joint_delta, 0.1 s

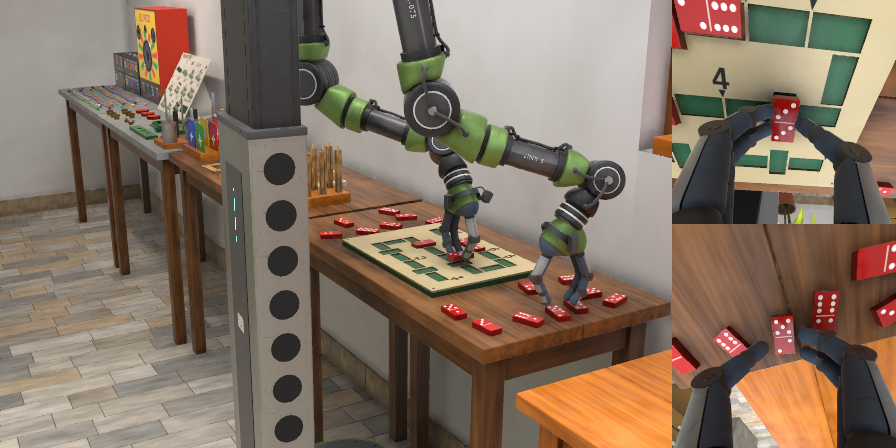R joints 25 4 69 -13 -111 -19, 353 -373 842, 0 0 -100, 99 -11 0, 33, tips 0 -25 145, 12 24 146, -12 24 146. L joints -44 -7 81 35 -47 122, 309 -67 846, 0 0 -100, 10 -99 0, 23, tips 0 21 145, 12 -19 147, -12 -19 147. Torso joints 834. Base. Camera -584 -1649 1452, 34 90 -29, 93 -36 -2

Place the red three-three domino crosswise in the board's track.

R500507472502520504501t500500500i500500500m500500500 L500503487506508492485t500493498i500507498m500507498
